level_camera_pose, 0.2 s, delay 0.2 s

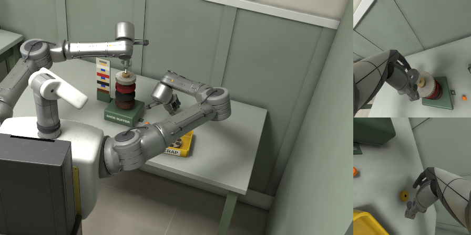R 115 1149 1536, 48 88 2, -4 0 100, 29, tips 15 20 122, 17 82 124, 7 47 80, -11 44 71. L -129 903 1545, 0 100 0, 15 0 -99, 26, tips 15 -20 122, 17 -77 124, 7 -49 68, -11 -47 60. Base. Camera 1929, 6 60 79, 99 -10 0
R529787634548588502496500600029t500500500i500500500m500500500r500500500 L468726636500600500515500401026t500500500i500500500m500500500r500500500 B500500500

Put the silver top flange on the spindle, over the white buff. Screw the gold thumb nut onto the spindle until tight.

R530792634548588502496500600022t500503501i500495500 L468727636500600500515500401011t503479495i503521492
